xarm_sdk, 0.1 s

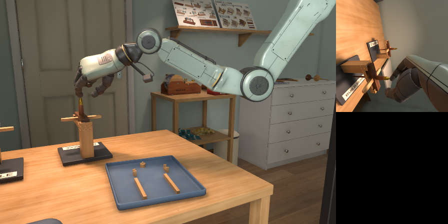R 806 -86 1005, 41 -59 -69, 87 49 10, 13, tips 19 33 148, 20 79 150, 8 52 89, -13 48 80. Base. Camera 641 797 1124, -10 -97 -20, -99 10 0
arm.set_servo_cartesian([805.6, -85.7, 1005.4, 171.4, 45.5, 113.1])
arm.set_gripper_position(98)
arm.move_thumb(19.2, 33.0, 148.4)
arm.move_index(20.4, 78.6, 149.9)
arm.move_middle(7.8, 52.3, 89.4)
arm.move_ring(-13.5, 48.1, 79.6)
base.move(0.0, 0.0, 0.0)

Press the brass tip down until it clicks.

arm.set_servo_cartesian([800.4, -82.2, 1025.6, 172.4, 45.4, 113.8])
arm.set_gripper_position(127)
arm.move_thumb(19.2, 28.6, 148.4)
arm.move_index(19.9, 82.0, 149.9)
arm.move_middle(7.4, 52.5, 89.0)
arm.move_ring(-13.5, 48.3, 79.0)
base.move(0.2, 0.0, 0.0)
